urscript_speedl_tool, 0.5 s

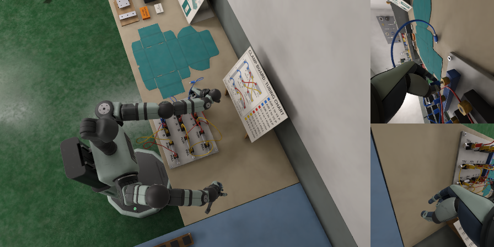R 135 1468 160, 72 67 -14, -43 60 67, 13, tips 13 22 105, 13 58 106, 5 36 62, -8 34 56. L -32 1533 713, -63 73 -26, 36 -3 -93, 2, tips 10 -30 104, 13 -50 106, 6 -38 53, -9 -36 47. Base. Camera 2408, -4 94 34, 100 4 0

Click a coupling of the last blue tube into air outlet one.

speedl(in_tool([0.000, 0.000, -0.001, 0.00, 0.00, 0.00]), a=5) # right
rq_move(213) # right
set_thumb([0.000, 0.000, 0.000]) # right
set_index([0.000, 0.000, 0.000]) # right
set_middle([0.000, 0.000, 0.000]) # right
set_ring([0.000, 0.000, 0.000]) # right
speedl(in_tool([0.012, 0.002, 0.006, -0.25, 0.04, -0.25]), a=5) # left
rq_move(255) # left
set_thumb([0.001, -0.002, -0.002]) # left
set_index([0.000, 0.000, 0.000]) # left
set_middle([0.000, 0.000, 0.000]) # left
set_ring([0.000, 0.000, 0.000]) # left
set_base([0.000, 0.000, 0.000])
